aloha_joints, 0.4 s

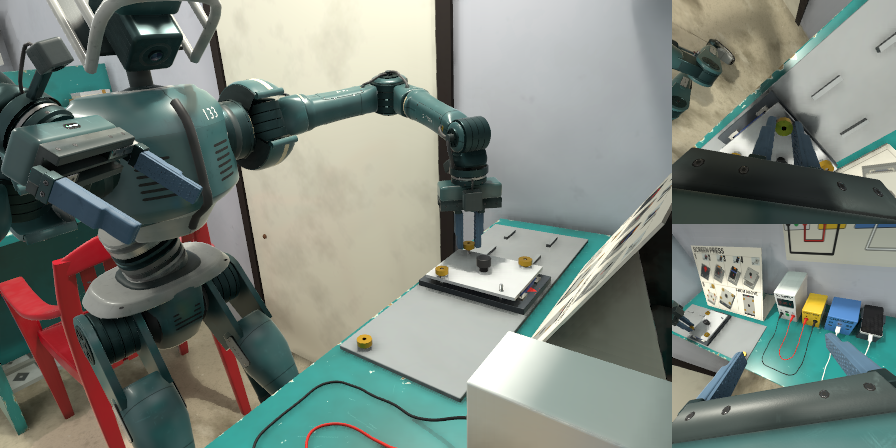R joints 56 62 -16 141 -101 87 33, 395 -195 1112, 70 40 -59, 52 -85 4, 110. L joints 103 70 -113 102 -88 78 157, 436 379 862, 0 0 -100, 80 59 0, 23. Torso joints 335. Base. Camera 810 -392 1234, -64 68 -35, 75 65 -10
[1.800, 1.215, -1.980, 1.773, -1.530, 1.364, 2.744, 0.21, 0.972, 1.075, -0.271, 2.464, -1.756, 1.522, 0.578, 1.00, 0.335, 0.000, 0.000, 0.000]

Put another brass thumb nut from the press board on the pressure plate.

[1.775, 1.211, -1.975, 1.769, -1.542, 1.349, 2.545, 0.12, 0.972, 1.074, -0.273, 2.463, -1.757, 1.523, 0.578, 1.00, 0.335, 0.000, 0.000, 0.000]
